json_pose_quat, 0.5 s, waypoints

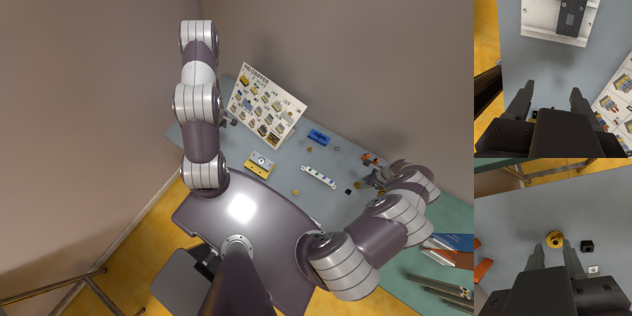R 547 -381 51, 0 0 -100, -100 0 0, 35. L 325 379 148, 1 1 -100, 100 -1 1, 65. Base. Camera -9 33 919, 31 22 -92, 57 -82 0
{"right": {"position": [0.547, -0.381, 0.051], "rotation": [0.000, 0.706, -0.708, 0.002], "gripper": 0.035}, "left": {"position": [0.325, 0.379, 0.148], "rotation": [0.001, -0.711, -0.703, -0.005], "gripper": 0.065}, "base": [0.000, 0.000, 0.000]}

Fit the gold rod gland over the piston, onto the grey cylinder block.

{"right": {"position": [0.542, -0.380, 0.021]}, "left": {"rotation": [0.000, -0.711, -0.704, -0.005]}}
